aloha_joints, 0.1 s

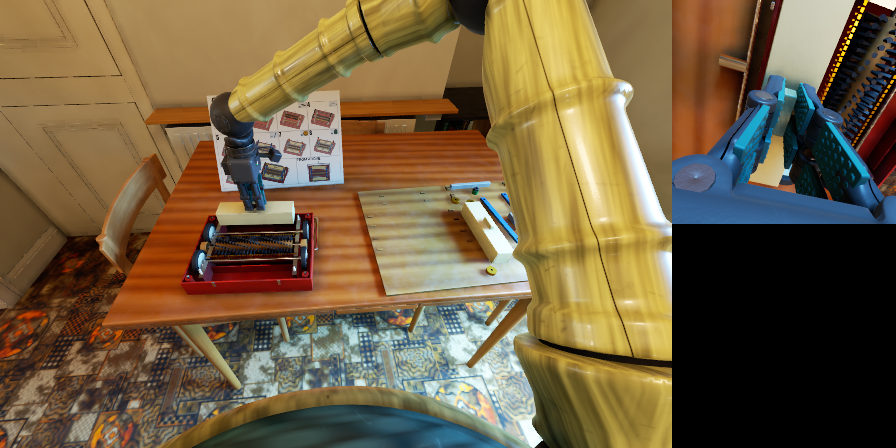R joints 126 6 50 94 -50 -59 -21, 723 114 896, 0 1 -100, -99 11 0, 11. Torso joints 519. Base. Head -8 44. Camera 131 -12 1371, 71 -11 -70, -15 -99 0
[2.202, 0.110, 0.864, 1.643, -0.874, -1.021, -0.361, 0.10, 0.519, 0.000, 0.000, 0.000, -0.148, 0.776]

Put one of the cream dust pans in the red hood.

[2.203, 0.110, 0.861, 1.651, -0.876, -1.014, -0.357, 0.00, 0.519, 0.000, 0.000, -0.001, -0.148, 0.776]
